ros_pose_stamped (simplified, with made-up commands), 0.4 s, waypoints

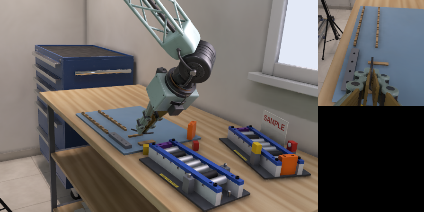R 948 -108 70, -4 67 -74, 100 -3 -8, 5. Base. Camera 421 -951 429, 55 79 -27, 83 -56 6
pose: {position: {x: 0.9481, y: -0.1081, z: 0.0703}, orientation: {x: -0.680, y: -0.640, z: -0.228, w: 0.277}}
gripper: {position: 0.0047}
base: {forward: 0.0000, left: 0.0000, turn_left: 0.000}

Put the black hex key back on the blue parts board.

pose: {position: {x: 0.9489, y: -0.0976, z: 0.0531}, orientation: {x: -0.641, y: -0.633, z: -0.307, w: 0.309}}
gripper: {position: 0.0000}
base: {forward: -0.0002, left: 0.0000, turn_left: 0.000}
